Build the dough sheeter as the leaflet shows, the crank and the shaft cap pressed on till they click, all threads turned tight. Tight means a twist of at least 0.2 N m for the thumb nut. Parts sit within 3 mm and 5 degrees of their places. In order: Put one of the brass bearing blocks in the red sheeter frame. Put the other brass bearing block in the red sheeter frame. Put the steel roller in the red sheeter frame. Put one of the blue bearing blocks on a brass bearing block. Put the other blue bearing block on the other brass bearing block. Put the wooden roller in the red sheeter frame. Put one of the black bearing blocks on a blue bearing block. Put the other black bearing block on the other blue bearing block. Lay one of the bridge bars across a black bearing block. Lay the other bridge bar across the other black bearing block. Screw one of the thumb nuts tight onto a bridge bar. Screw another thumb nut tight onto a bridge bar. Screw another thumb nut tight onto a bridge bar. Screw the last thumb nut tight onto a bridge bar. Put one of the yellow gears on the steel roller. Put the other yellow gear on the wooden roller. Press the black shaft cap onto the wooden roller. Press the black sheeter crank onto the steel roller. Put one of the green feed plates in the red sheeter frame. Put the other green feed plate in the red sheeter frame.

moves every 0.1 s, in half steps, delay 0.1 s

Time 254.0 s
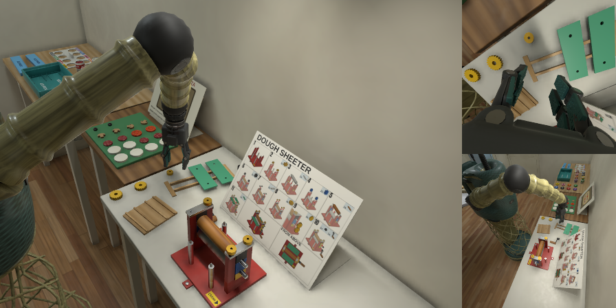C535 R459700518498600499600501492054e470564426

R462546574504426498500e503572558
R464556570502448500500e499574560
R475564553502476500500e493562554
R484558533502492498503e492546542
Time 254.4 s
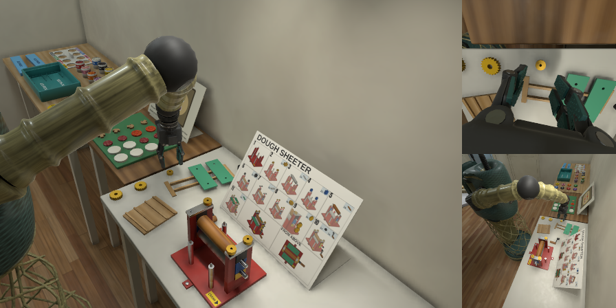C535 R451711533499600499593501538054e471579438

R491540512e495528524
R498522502e500512508
Re500504502
hold
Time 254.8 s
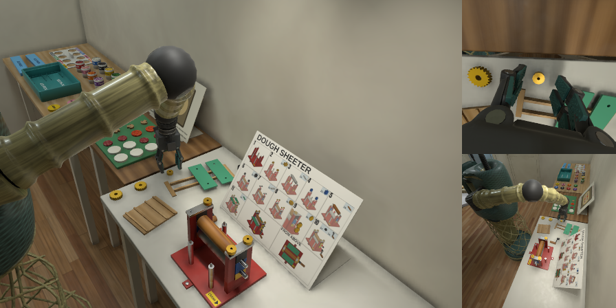C535 R450719536500600500592500539057e470586444

hold
R500500500
hold
hold
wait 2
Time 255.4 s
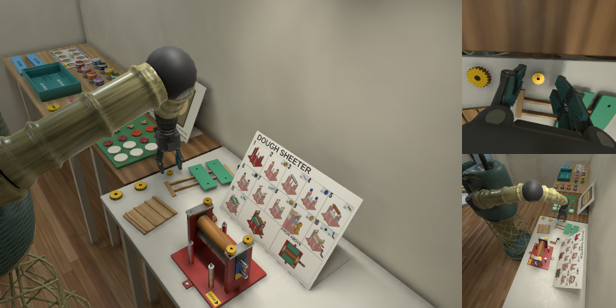C535 R450719536500600500592500539057e469586444

R498498498
hold
R500500498
hold
hold
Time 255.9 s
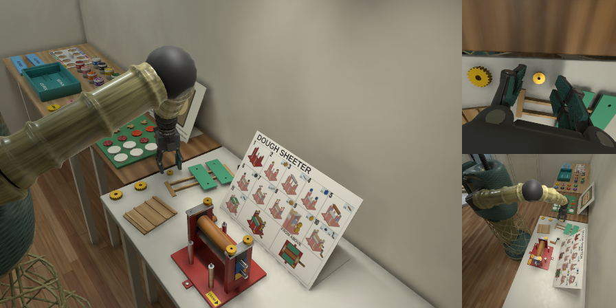C535 R450719535500600500592500539057e470586444

R500514502500500500481
R498526502
R498530500
R500524500
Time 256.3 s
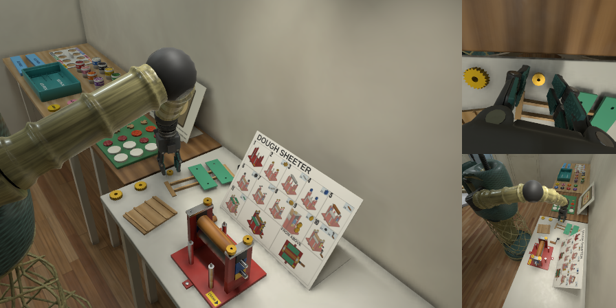C535 R450722536500600500592500539037e469588445

R500512498
hold
R500500500
R500500500500500500472
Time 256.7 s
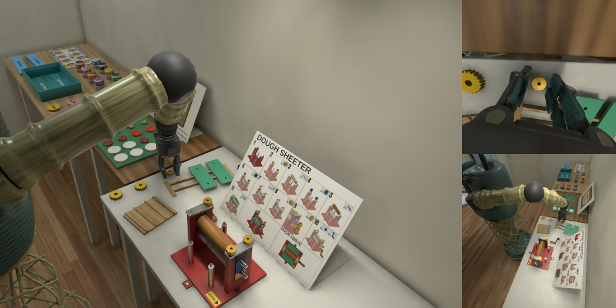C535 R450725535500600500592500539038e469589446

hold
hold
hold
hold
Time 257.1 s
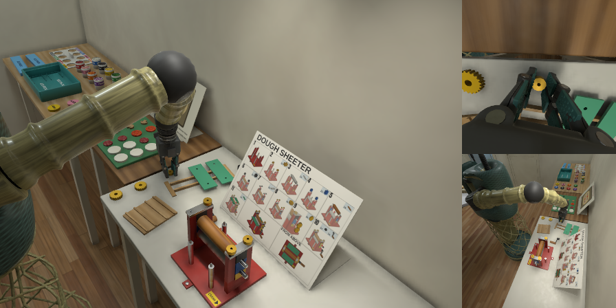C535 R450725535500600500592500539021e469589446

hold
R500482500
R502464494
R509440472500496500500e512458461
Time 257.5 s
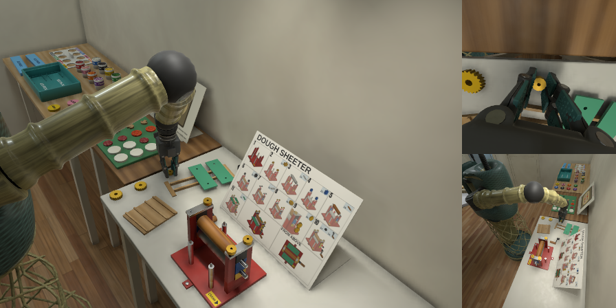C535 R450723535500600500592500539021e469587445

R515426451500490502500e521448437
R524424431500474502500e530446415
R526434417500458500500e535456406
R529444409500446500500e538466396
